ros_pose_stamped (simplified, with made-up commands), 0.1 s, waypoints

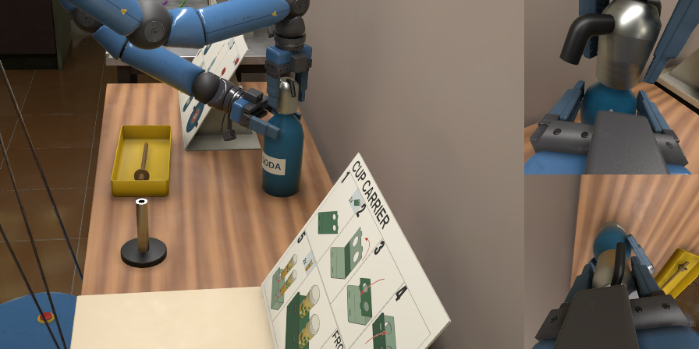R 673 -126 237, 1 1 -100, -95 -31 -1, 64. L 673 -127 170, 66 -73 -17, -74 -67 0, 89. Base. Camera 154 -1592 894, 27 83 -48, 96 -28 4
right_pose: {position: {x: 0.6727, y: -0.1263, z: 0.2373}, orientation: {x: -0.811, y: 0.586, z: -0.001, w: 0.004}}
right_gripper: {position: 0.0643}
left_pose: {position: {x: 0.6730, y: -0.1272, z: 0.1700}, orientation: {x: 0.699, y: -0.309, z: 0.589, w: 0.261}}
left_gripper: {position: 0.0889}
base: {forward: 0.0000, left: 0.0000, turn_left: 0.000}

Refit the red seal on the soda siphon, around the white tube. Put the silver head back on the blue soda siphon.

right_pose: {position: {x: 0.6721, y: -0.1261, z: 0.2366}, orientation: {x: -0.809, y: 0.587, z: 0.002, w: -0.001}}
right_gripper: {position: 0.0657}
left_pose: {position: {x: 0.6726, y: -0.1264, z: 0.1690}, orientation: {x: 0.701, y: -0.307, z: 0.590, w: 0.258}}
left_gripper: {position: 0.0785}
base: {forward: 0.0001, left: -0.0004, turn_left: -0.001}
